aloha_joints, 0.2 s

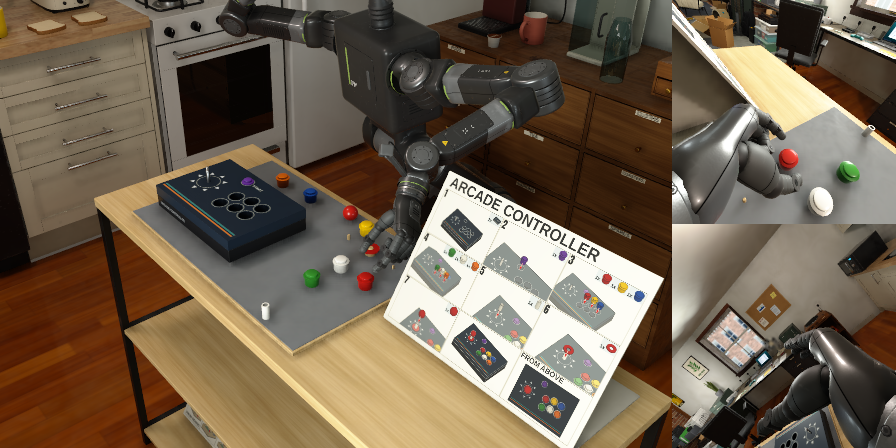R joints 95 52 -25 132 -116 70 -53, 394 -113 469, 34 94 -3, 93 -33 16, 96, tips 15 -12 123, 21 106 124, 4 106 125, -13 107 122, -28 104 102. L joints 53 113 -63 114 38 -39 141, 423 619 74, 70 -10 -70, -13 -99 1, 34, tips 15 -13 124, 15 -80 126, 7 -44 74, -10 -41 66, -22 -39 60. Torso joints 199. Camera 1039 1645 909, -39 -75 -54, -89 46 0
[0.921, 1.975, -1.106, 1.990, 0.664, -0.687, 2.461, 0.35, 0.015, -0.013, 0.124, 0.015, -0.080, 0.126, 0.007, -0.044, 0.074, -0.010, -0.041, 0.066, -0.022, -0.039, 0.060, 1.652, 0.904, -0.434, 2.312, -2.020, 1.227, -0.917, 1.00, 0.015, -0.012, 0.123, 0.021, 0.106, 0.124, 0.004, 0.106, 0.125, -0.013, 0.107, 0.122, -0.028, 0.104, 0.102, 0.199]

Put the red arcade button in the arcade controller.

[0.917, 1.968, -1.114, 1.967, 0.658, -0.676, 2.453, 0.35, 0.015, -0.013, 0.124, 0.015, -0.081, 0.126, 0.007, -0.044, 0.074, -0.010, -0.041, 0.066, -0.022, -0.040, 0.059, 1.651, 0.905, -0.433, 2.312, -2.020, 1.226, -0.916, 1.00, 0.015, -0.012, 0.123, 0.021, 0.106, 0.124, 0.004, 0.106, 0.125, -0.013, 0.107, 0.122, -0.028, 0.104, 0.102, 0.199]
